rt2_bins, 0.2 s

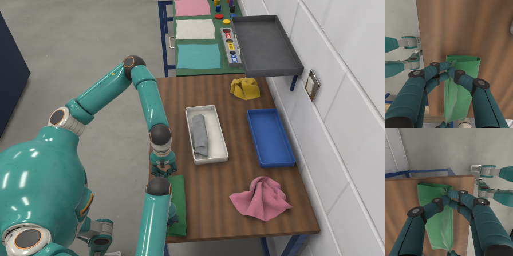R 437 -107 52, -2 0 -100, -100 -1 2, 0, tips 0 -7 144, 12 7 145, -12 6 146. L 439 101 53, -2 0 -100, 100 0 -2, 0, tips 0 6 144, 12 -7 145, -12 -6 145. Base. Camera 516 -571 1045, 3 68 -74, 100 -6 -1

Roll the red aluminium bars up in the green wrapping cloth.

0 122 128 125 128 128 128 255 128 128 128 128 128 128 128 128 128 122 128 125 128 128 128 255 128 128 128 128 128 128 128 128 128 128 128 128
